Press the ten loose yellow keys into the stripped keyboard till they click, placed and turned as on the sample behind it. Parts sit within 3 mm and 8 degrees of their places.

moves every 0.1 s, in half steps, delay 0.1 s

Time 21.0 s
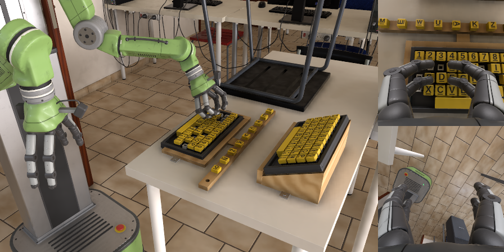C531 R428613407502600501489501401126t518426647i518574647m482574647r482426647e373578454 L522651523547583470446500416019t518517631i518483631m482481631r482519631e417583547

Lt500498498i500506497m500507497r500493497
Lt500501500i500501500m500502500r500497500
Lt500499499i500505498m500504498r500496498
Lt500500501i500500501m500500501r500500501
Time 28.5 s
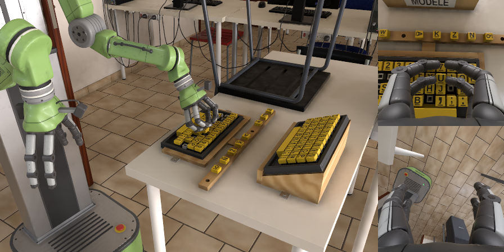C531 R428613407502600501489501401126t518426647i518574647m482574647r482426647e373578454 L513651498547582469446500416001t518511628i518493627m482484632r482517631e415582548

L498512500t500484489i500522483m500530477r500470477
L500512500t500488492i500517487
L500508500t500493496i500513491m500526482r500474482
L500506502t500497498i500507495m500521487r500479487
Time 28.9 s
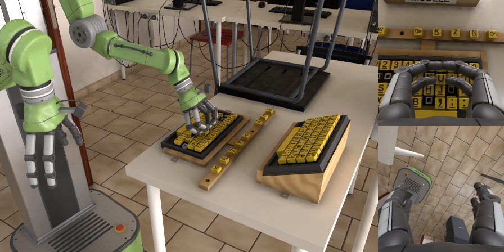C531 R428613407502600501489501401126t518426647i518574647m482574647r482426647e373578454 L513653498548583470446500416000t518507626i518496626m482484631r482517631e415583548

L498508502t500501501i500502499m500515492r500484492
L498514500t500505503i500496502m500509496r500491496
L498520500t500507504i500492504m500505498r500494498
L498522500500500502500t500505502
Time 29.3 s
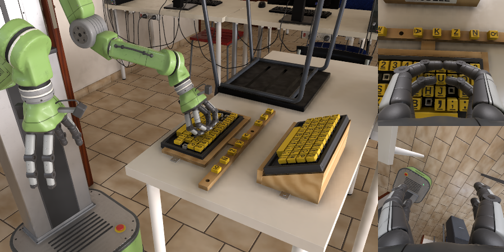C531 R427613407502600501489501401126t518426647i518574647m482574647r482426647e373578454 L514654498548582470446500416003t518512629i518493628m482484631r482517631e416583548

Lt500503501i500494502m500504498r500496498
L496512503t500504500i500493501m500501499r500499499
L497508505t500507501i500491501m500496500r500504500
L495502505t500507501i500491501m500495501r500505501
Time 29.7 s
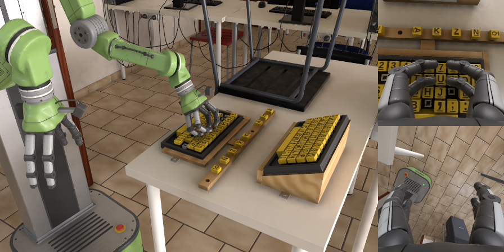C531 R428613407502600501489501401126t518426647i518574647m482574647r482426647e373578454 L514655498547583470447500415018t518518630i518484630m482484629r482517629e417583547

Lt500504501m500494502r500505502
L494498503m500494501r500505501
Li500499500m500495501r500505501
Lm500496501r500504501
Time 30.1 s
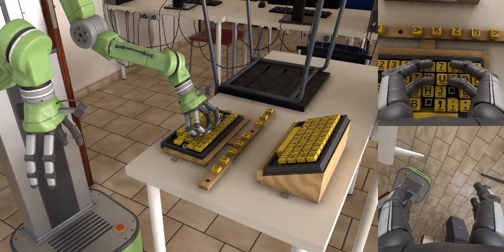C531 R428613407502600501489501401126t518426647i518574647m482574647r482426647e373578454 L513654498547583470447500415028t518522631i518478631m482478630r482522630e416583548

L498496500
L500490500m500498501
L500484500t500495500i500505500m500504500r500496500
L500482502m500505500r500495500
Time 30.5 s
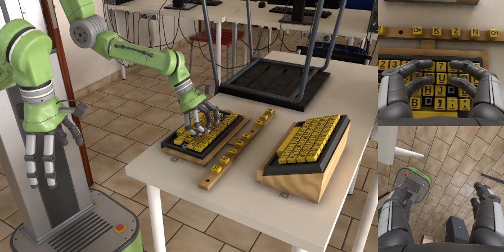C531 R428613407502600501489501401126t518426647i518574647m482574647r482426647e373578454 L513652498547583470446500416023t518519631i518480631m482478631r482522631e415583548

L498486502m500505500r500495500
L498492500t500502499i500501499m500501499r500499499
Lt500498498i500507497m500507497r500493497
Lt500501500i500501500m500502500r500498500
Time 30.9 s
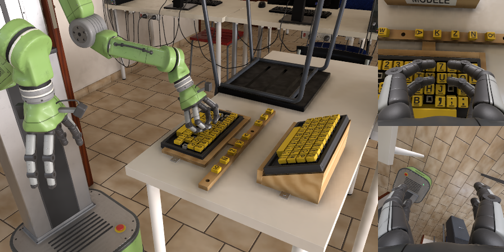C531 R428613407502600501489501401126t518426647i518574647m482574647r482426647e373578454 L513651498547583470447500416016t518517630i518486629m482483629r482516629e415582548

Lt500499500i500504499m500504499r500496499
Lt500499501i500500501m500500501r500500501
L499500496t500496501i500503501m500504501r500496501
L501500494500502498500t500495500
Lt500499500i500500501m500500501r500500501
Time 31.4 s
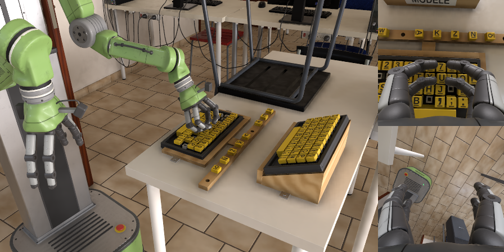C531 R428613407502600501489501401126t518426647i518574647m482574647r482426647e373578454 L513651497547583470446500416012t518515631i518487630m482486630r482514630e415582548

L498500500t500497499i500505498m500505498r500496498
L498502502t500499500i500501500m500502500r500499500
L498504502t500499499i500503498m500503498r500497498
L498506500t500496498i500506497m500507497r500493497
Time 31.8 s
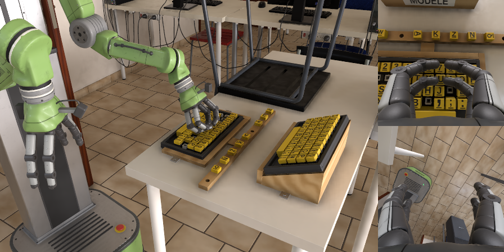C531 R428613407502600501489501401126t518426647i518574647m482574647r482426647e373578454 L514652497548583470446500416006t518512630i518490630m482489630r482511630e416583548

L498508500t500499501i500498501m500499501r500500501
L498512502t500500501
L499516504
L497520505i500498501
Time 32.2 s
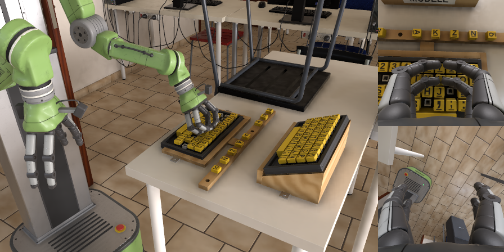C531 R428613407502600501489501401126t518426647i518574647m482574647r482426647e373578454 L514654497548582469446500416006t518511630i518489630m482490629r482510629e416583548

L497522507
L497522509500500502500m500497502r500502502
L501516506r500503502
Lm500496503r500502503
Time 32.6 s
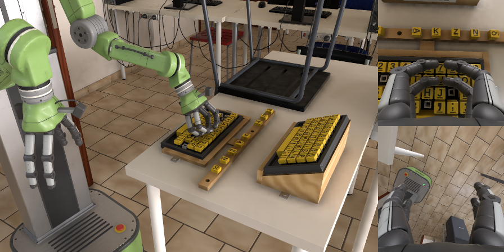C531 R427613407502600501489501401126t518426647i518574647m482574647r482426647e373578454 L514655497548582469446500416007t518512630i518489631m482491629r482511629e417583547

Lm500495504r500502504
Lr500502504
Lm500494505r500503505
L497506505m500493505
L497488505r500503505
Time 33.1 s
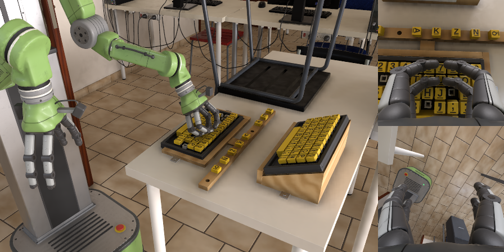C531 R427613407502600501489501401126t518426647i518574647m482574647r482426647e373578454 L514655498547583470446500416007t518512630i518489631m482489631r482511631e417583547

L507472493t500506500i500494500m500487504r500510504
L522462474t500510500i500490500m500486501r500514501
L537466454t500508500m500493498r500508498
L550480435i500495500m500499497r500502497
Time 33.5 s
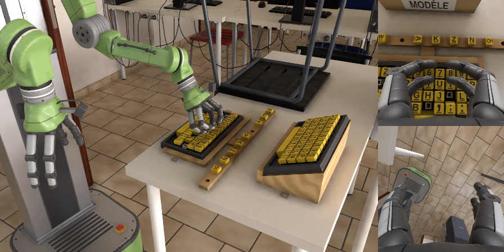C531 R428613407502600500489501401126t518426647i518574647m482574647r482426647e373578454 L518649493547583469446500416023t518520630i518481631m482477633r482522633e421582545

L561492425m500502498
L561504425m500502499
L549514440500498500500
L535518456
